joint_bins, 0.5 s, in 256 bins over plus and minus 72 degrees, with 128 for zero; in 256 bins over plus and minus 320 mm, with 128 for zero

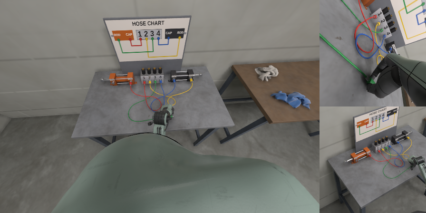R joints 25 -10 132 -16 -81 -18, 424 -229 21, -13 -40 -91, 95 -31 0, 4, tips 20 40 148, 21 73 150, 8 52 85, -14 48 75. Torso joints 645. Base. Head -20 57. Camera 95 -24 751, 51 -19 -84, -35 -94 0

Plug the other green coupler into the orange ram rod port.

119 141 136 134 106 123 0 128 125 129 128 130 129 128 128 126 128 129 126 128 128 128 128 128 128
